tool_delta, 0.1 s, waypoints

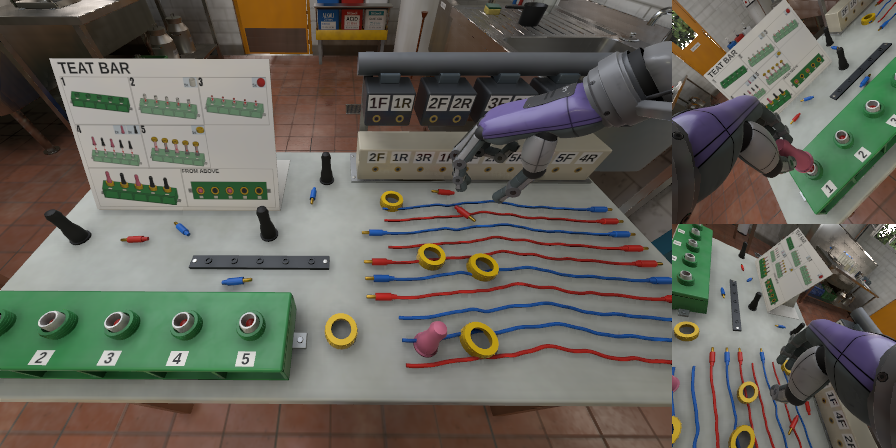R 201 242 270, 0 100 0, -80 0 59, 32, tips 15 24 124, 24 71 125, 7 71 125, -10 40 66. L -477 253 130, 1 100 0, -27 0 -96, 18, tips 15 -30 124, 24 -63 125, 6 -63 125, -10 -40 64. Base. Head 0 50. Camera 1244, 0 77 64, 100 0 0

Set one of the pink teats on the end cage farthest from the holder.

R500500499500500500499t500500501m500501500r500500500 L501499500500500500497t500499500i500501500m500500500r500500501 B501500500 E500499
